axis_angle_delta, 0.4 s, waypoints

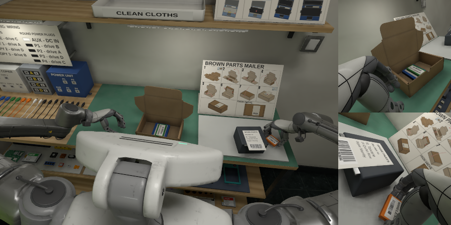R 624 -484 879, 0 0 -100, 75 66 0, 50, tips 13 17 134, 25 83 135, 7 83 135, -11 83 131. L 542 252 952, -4 -45 -89, -89 42 -17, 27, tips 15 -29 134, 25 -72 136, 7 -72 135, -11 -74 132. Base. Camera -44 -56 1661, 71 9 -70, 12 -99 0

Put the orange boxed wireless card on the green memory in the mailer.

right position: -0.1 1.8 8.7; rotation: 0.34 0.57 0.75 0.3; gripper: 3.5; thumb: 0.1 1.8 -0.3; index: -0.1 -1.0 -0.1; middle: 0.0 -0.5 -0.1; ring: 0.0 -0.2 0.0
left position: 0.0 0.0 0.0; rotation: -0.79 -0.61 -0.02 0.1; gripper: 2.7; thumb: 0.0 -0.1 0.0; middle: 0.0 0.0 0.0
base: 0.0 -0.1 0.0
